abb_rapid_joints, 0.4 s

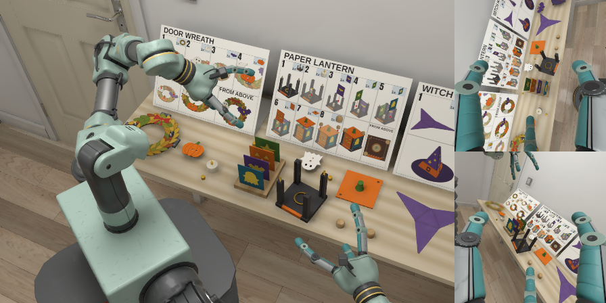R joints 15 47 4 121 -81 73 -150, 422 -182 311, 27 96 -7, 96 -27 -8, 142, tips 0 -82 147, 71 41 147, -71 41 147. L joints 102 61 -56 138 -126 112 -73, 423 222 419, 63 -25 -73, -40 -91 -4, 142, tips 0 82 147, 71 -41 147, -71 -41 147. Torso joints 387. Base. Camera -50 -635 1312, 30 60 -74, 84 -53 -8
T_ROB_R: MoveAbsJ [14.6,46.7,3.6,120.8,-81.3,72.5,-150.2], vmax, fine, tool0;
T_ROB_R: g_MoveTo 142.1;
T_ROB_R: Set_thumb [0.0,-81.8,146.7];
T_ROB_R: Set_index [70.7,40.8,146.7];
T_ROB_R: Set_middle [-70.7,40.8,146.8];
T_ROB_L: MoveAbsJ [101.8,61.3,-56.2,137.9,-125.8,111.8,-73.2], vmax, fine, tool0;
T_ROB_L: g_MoveTo 142.1;
T_ROB_L: Set_thumb [0.0,82.0,146.6];
T_ROB_L: Set_index [71.1,-41.0,146.5];
T_ROB_L: Set_middle [-71.1,-41.1,146.5];
Set_torso [386.5];
Set_base [0.0,0.0,0.0];

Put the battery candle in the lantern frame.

T_ROB_R: MoveAbsJ [13.8,46.9,4.5,121.6,-81.0,72.4,-150.0], vmax, fine, tool0;
T_ROB_L: MoveAbsJ [102.4,61.4,-55.8,138.6,-125.4,112.3,-72.7], vmax, fine, tool0;
Set_base [63.3,17.2,-4.5];
